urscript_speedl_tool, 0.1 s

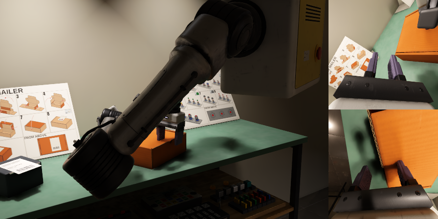R 11 360 1171, -6 100 4, -82 -7 57, 66. L -160 270 1078, -7 23 97, 56 81 -15, 28. Base. Camera 442, 0 21 98, 100 2 0

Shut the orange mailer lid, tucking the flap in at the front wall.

speedl(in_tool([-0.073, 0.075, -0.107, -0.23, -0.02, 0.00]), a=5) # right
rq_move(186) # right
speedl(in_tool([0.000, 0.000, 0.000, 0.00, 0.00, 0.00]), a=5) # left
rq_move(179) # left
set_base([0.000, 0.000, 0.00])
